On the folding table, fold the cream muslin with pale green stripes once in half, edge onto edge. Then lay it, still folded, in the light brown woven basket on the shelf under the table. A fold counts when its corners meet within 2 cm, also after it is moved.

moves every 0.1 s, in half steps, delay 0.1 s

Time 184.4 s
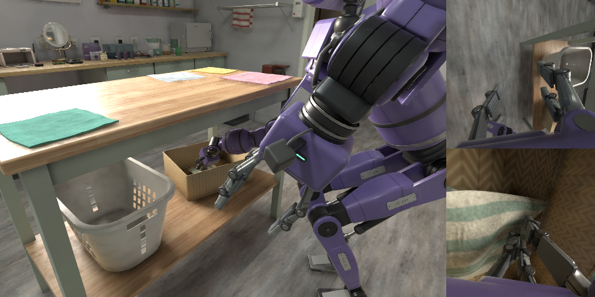C524 R471682589469580552458440568004e561600525 L511562333460589523423454543075e596456350

R491476495
R483482490
R479494485
R479506488
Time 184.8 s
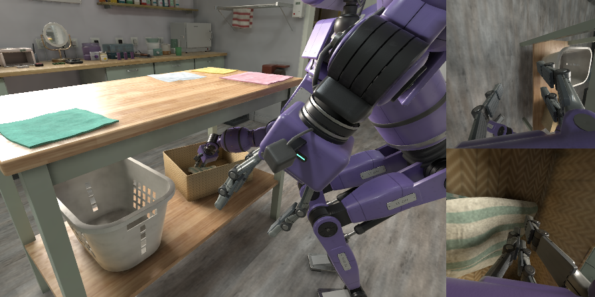C524 R467678587469580551458440568004e559599524 L511562333460589523423454543075e596456350

R484514491
R490516494
R498516499
R503510502
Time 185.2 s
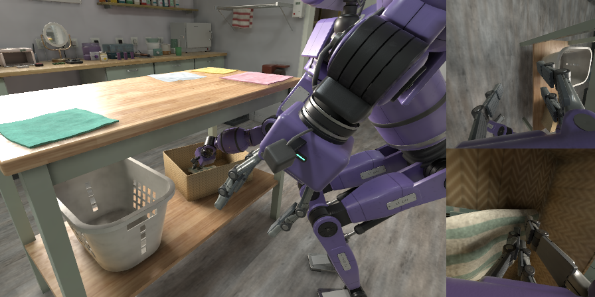C524 R465682585469580552458440568004e556597525 L511562333460589523423454543075e596456350

R505502503
R507500504
R510500506
R514500508
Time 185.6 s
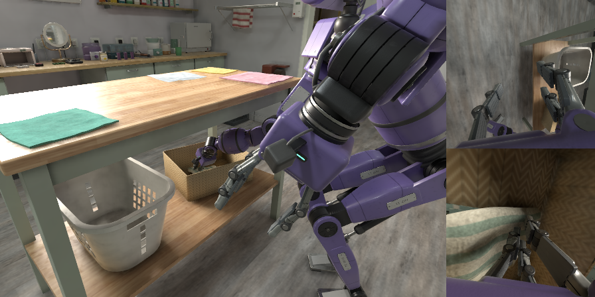C524 R467682586469580552458440568004e557598525 L511562333460589523423454543075e596456350

R514500508
R512502507
R509500508
R510500506
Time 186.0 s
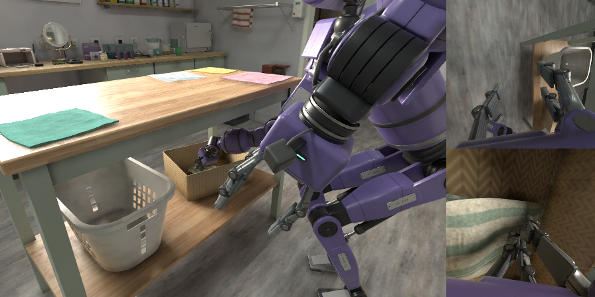C524 R470682588469580552458440568004e560599525 L511562334460589523423454543075e596456350

R509500505
hold
hold
hold
R500506500
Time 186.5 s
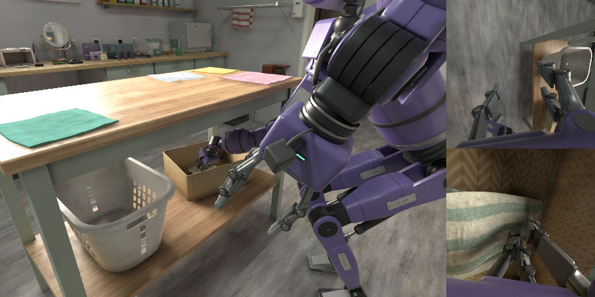C524 R471682589469580552458440568004e561600525 L511562334460589523423454543075e596456350

R500510500
R500508500
R500506500
R502504501
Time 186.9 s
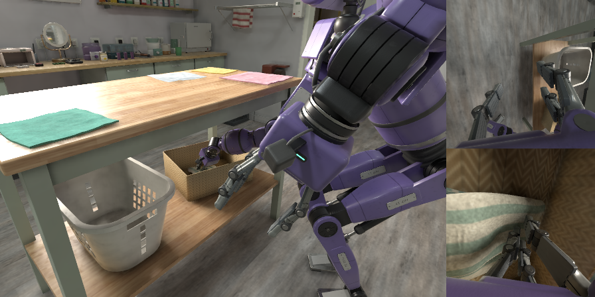C524 R471684589469580552458440568004e560599526 L511562333460589523423454543075e596456350

R503502502
R507500504
R509500505
R510500506
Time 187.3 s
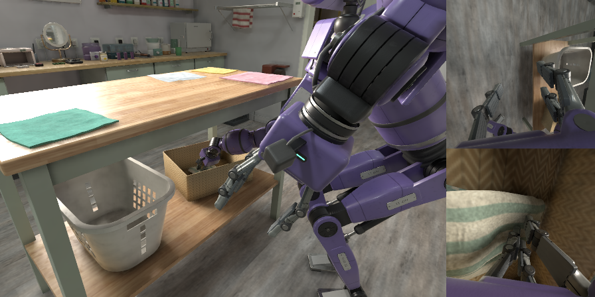C524 R472684589469580552458440568004e561600526 L511562333460589523423454543075e596456350

R510500506
R507500504
R505502503
R505502503
